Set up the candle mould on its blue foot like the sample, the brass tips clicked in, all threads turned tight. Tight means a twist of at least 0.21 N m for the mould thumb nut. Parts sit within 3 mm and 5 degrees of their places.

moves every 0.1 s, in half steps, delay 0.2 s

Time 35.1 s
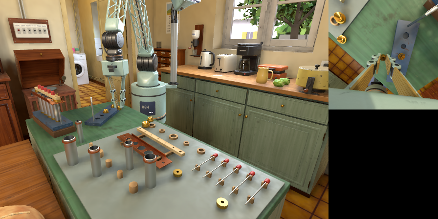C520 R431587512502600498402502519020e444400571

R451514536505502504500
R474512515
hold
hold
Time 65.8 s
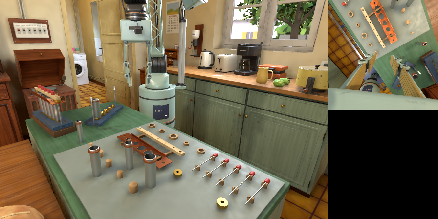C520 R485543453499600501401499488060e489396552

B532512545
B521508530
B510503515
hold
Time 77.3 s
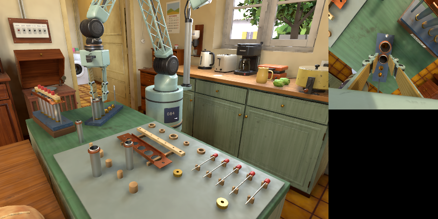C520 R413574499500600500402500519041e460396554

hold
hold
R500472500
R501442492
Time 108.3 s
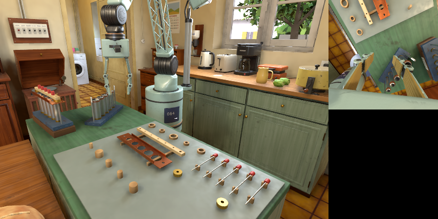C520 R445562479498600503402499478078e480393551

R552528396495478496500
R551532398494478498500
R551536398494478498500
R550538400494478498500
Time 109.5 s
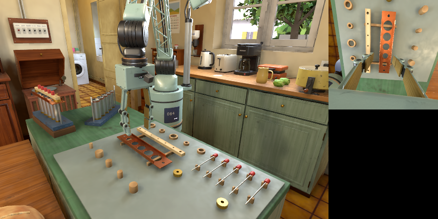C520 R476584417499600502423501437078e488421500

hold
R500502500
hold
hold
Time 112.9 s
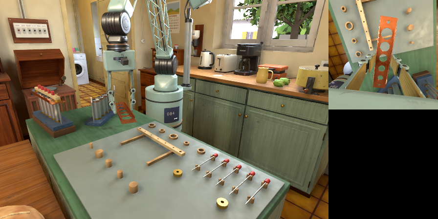C520 R451570455501600498405500468057e477401534

R440474592504524502500
R440474592504524502500
R440478592504524502500
R442480593506524500500
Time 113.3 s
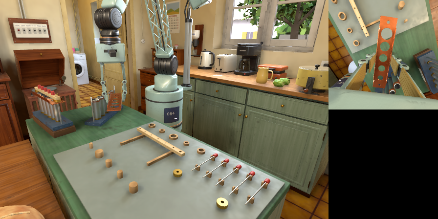C520 R438564474501600498401500486057e474395549

R440482592506524502500
R440484594506526502500
R440484594504526502500
R441490590506524502500
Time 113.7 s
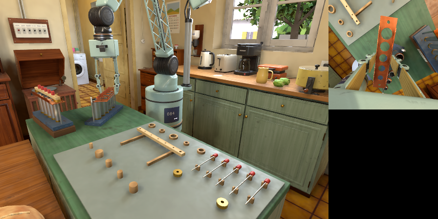C520 R424561496501600498400501506057e472391562

R452498573506520502500
R466508551506514502500
R480506527
hold
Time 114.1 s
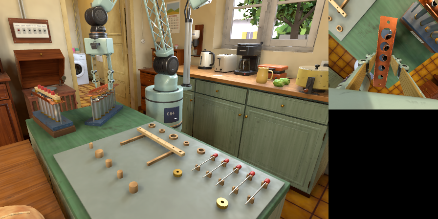C520 R416561509501600498402502519058e469390570

R500498500503500503500
hold
R500498500500500500500
hold
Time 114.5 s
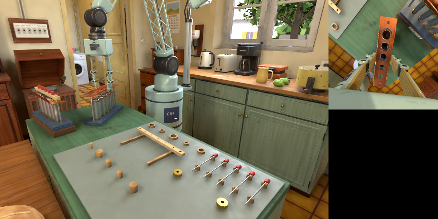C520 R415561510500600500402500519057e470390569

R500504500503500499500
R500510500505502498500
R498514499
R498514499
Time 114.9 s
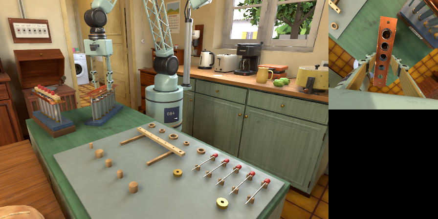C520 R415562510500600501402500520057e468390568

R500516500
R500518500
R500520500
R502518501500500500500
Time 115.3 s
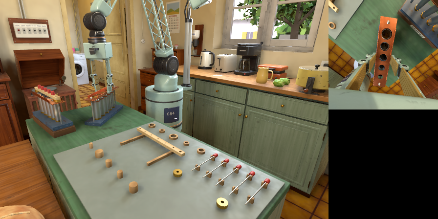C520 R415566510501600502402500520057e465392565

R502510501
R500500500
hold
hold
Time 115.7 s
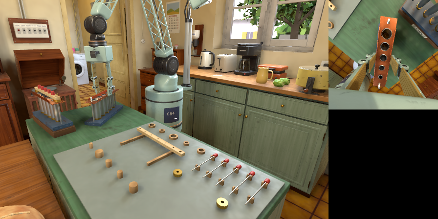C520 R415569510501600502402500520057e464393563

hold
R500500500500500500521
hold
hold
hold
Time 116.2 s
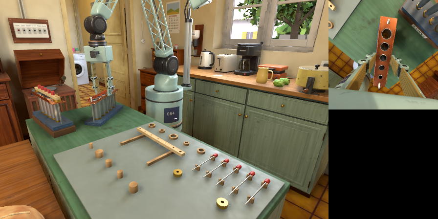C520 R415569510501600502402500520057e464393563

hold
hold
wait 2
R500472500
R504446495500496500471
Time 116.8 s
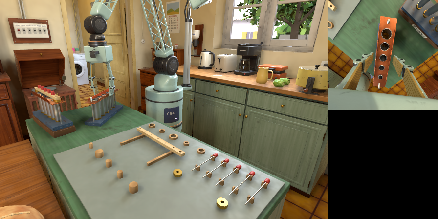C520 R415569510501600502402501520078e464393563

R527448466500484500500
R549478429500468500500
R567504406500458500500
R574516399499454497500
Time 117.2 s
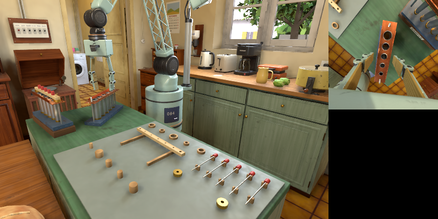C520 R418561505500600502401500513073e471391565

R577522393497452497500
R578526394497452497500
R578524396495450496500
R576524395496450494500
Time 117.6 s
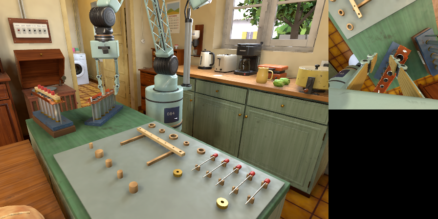C520 R433564484499600504402499479050e474394551

R576524395496452494500
R577524393495452496500
R578524394493452495500
R578524394493452495500
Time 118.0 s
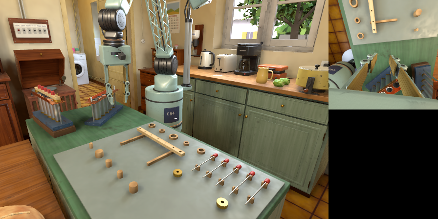C520 R449568462498600504416501446050e479400535

R576526395495452496500
R576526395495452496500
R577526393495452496500
R578524394495452496500
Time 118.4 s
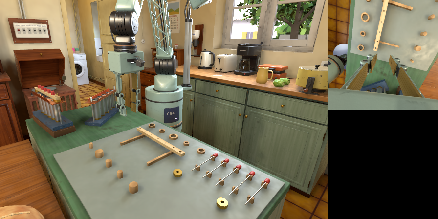C520 R465573440498600503440501420050e485408519

R578524394495452496500
R576524395495452496500
R576526395495452496500
R577526393495452496500
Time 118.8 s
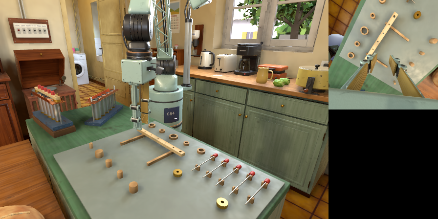C520 R481578418499600503471502404050e493418503

R577526393494452498500
R576526395494452498500
R575526397494452498500
R569528401495456496500
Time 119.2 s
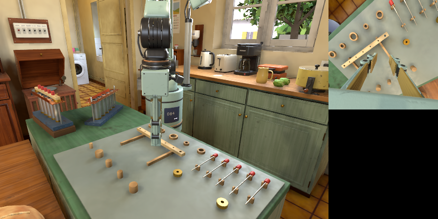C520 R497582396499600503506503400050e501432488

R552530426494466498500
R533532451494478498500
R515522478
R506510492494496498500
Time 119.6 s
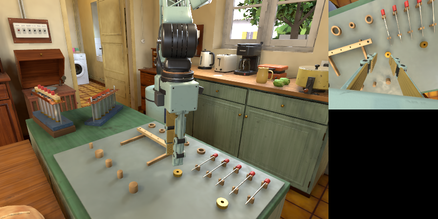C520 R510588378499600503534503406050e508444477

hold
hold
R498518499
R498532499
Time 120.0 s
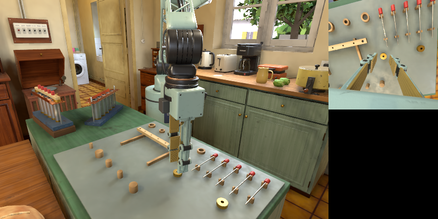C520 R512590376499600500537500407050e508444477

R501538498
R500530500
R500516500
hold
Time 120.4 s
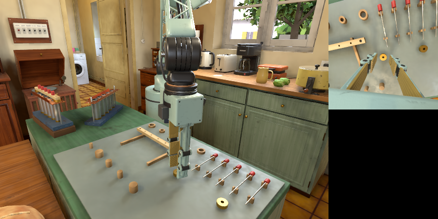C520 R511596376500600500537500407050e508447475

hold
R500500500500500500470
R500500500
hold
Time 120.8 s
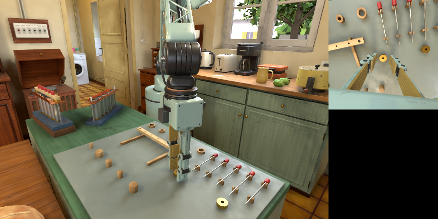C520 R511597376500600500537500407050e508448475

hold
hold
hold
hold
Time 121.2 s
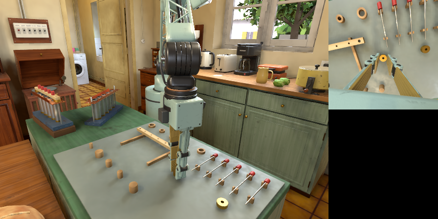C520 R511597376500600500537500407029e508448475

hold
R500482500
R498464506
R480450537
R461452575
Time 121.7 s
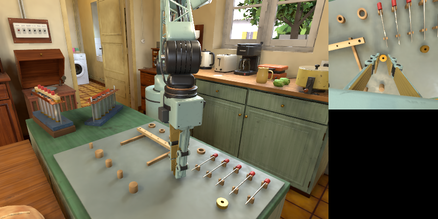C520 R511594377500600500537500407028e507446476

R445460603501500498500
R436468614
R434476618
R433476620
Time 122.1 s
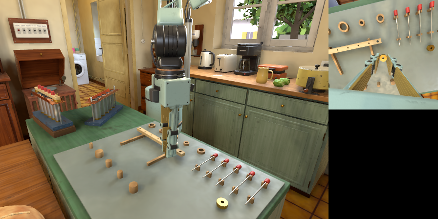C520 R501586396500600498537498407028e501429491

R433478620506498502500
R433478620
R435476620
R433476620
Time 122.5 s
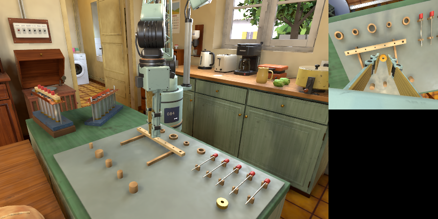C520 R487581421501600497538497408028e494415508

R434476618
R433478620
R433478620
R433478620506498502500
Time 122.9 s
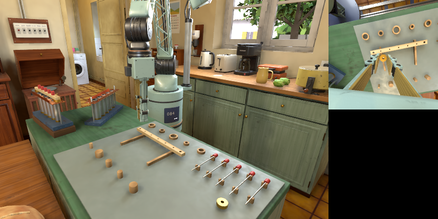C520 R473576446501600497538497408028e487404526

R434476618
R436476618
R435478620
R433478620
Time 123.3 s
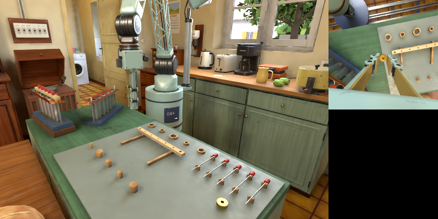C520 R460571471501600497539497408028e482395545

R433476620507498503500
R434476618
R434478618
R433478620
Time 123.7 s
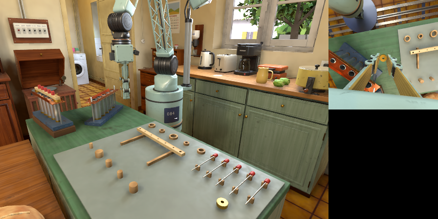C520 R444566500501600497540497408028e480389564

R437478615
R440480607
R443482602
R444482600
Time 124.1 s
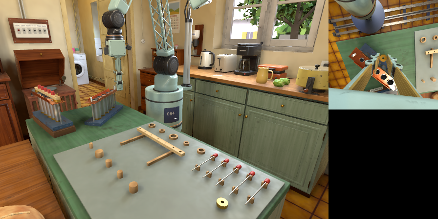C520 R433562520501600497540497408028e481386580

R449486592507498503500
R459496572
R472504547
R485504522
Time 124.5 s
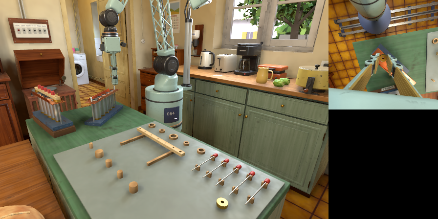C520 R423559539501600497541497409028e482385589

hold
hold
hold
hold
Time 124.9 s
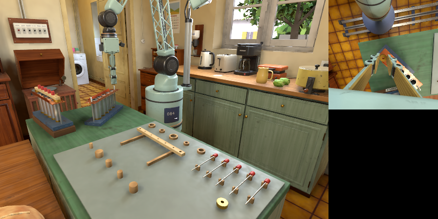C520 R421560542500600501541501409028e481385588

R500508500
R500516500
R500522500
R501524503
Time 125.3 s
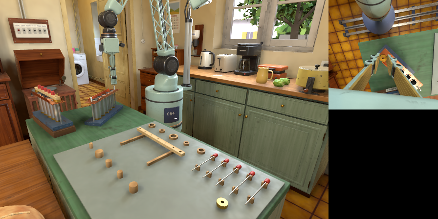C520 R421561542500600500541500409028e480385587

R503530503
R500534500
R499516497
R499506497500500500500
